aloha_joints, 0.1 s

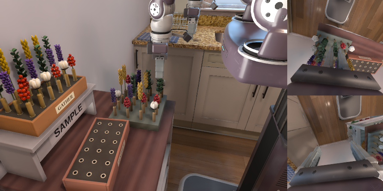R joints 26 8 28 128 0 16 -26, 285 -301 247, 0 0 -100, 0 100 0, 94. L joints -24 30 19 118 0 14 34, 349 58 191, -1 0 -100, -18 98 0, 15. Torso joints 911. Base. Camera 196 694 511, 27 -80 -54, -95 -32 -1
[-0.423, 0.525, 0.327, 2.058, 0.006, 0.237, 0.602, 0.16, 0.461, 0.132, 0.484, 2.242, 0.001, 0.285, -0.462, 1.00, 0.911, 0.000, 0.000, 0.000]

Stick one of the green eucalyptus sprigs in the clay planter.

[-0.425, 0.506, 0.319, 2.066, 0.005, 0.257, 0.605, 0.15, 0.462, 0.131, 0.484, 2.243, 0.001, 0.284, -0.463, 1.00, 0.911, 0.000, 0.000, 0.000]
